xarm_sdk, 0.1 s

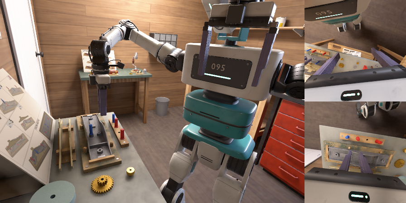R 381 -374 105, 1 0 -100, 41 91 1, 31. L 295 75 336, 0 0 -100, 0 100 0, 128. Base. Camera 762 204 422, -73 -58 -36, -64 76 6
right.set_servo_cartesian([381.0, -374.4, 104.8, 179.7, 0.6, 155.8])
right.set_gripper_position(203)
left.set_servo_cartesian([295.1, 74.8, 336.0, -179.9, -0.1, -180.0])
left.set_gripper_position(850)
base.move(0.0, 0.0, 0.0)

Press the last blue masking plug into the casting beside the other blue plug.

right.set_servo_cartesian([341.3, -384.7, 95.8, 180.0, 0.1, 155.7])
left.set_servo_cartesian([295.2, 74.7, 336.2, -180.0, 0.0, -180.0])
base.move(-0.1, 0.0, 0.0)
